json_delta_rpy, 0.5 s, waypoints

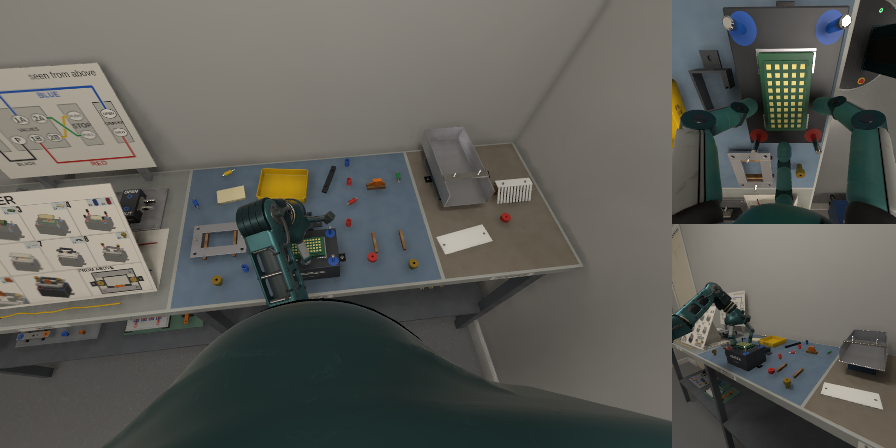R 464 38 955, 0 0 -100, -84 55 0, 71, tips 0 -44 152, 41 23 152, -36 21 152. Base. Camera 97 -11 1648, 51 -8 -86, -16 -99 0

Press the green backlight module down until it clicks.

{"arm": {"position": {"x": -0.4, "y": -2.0, "z": 13.3}, "grip": 0.45, "thumb": {"thumb_x": 0.0, "thumb_y": 2.8, "thumb_z": 0.0}, "index": {"index_x": -5.1, "index_y": -3.2, "index_z": 0.1}, "middle": {"middle_x": 1.5, "middle_y": -1.1, "middle_z": 0.6}}}
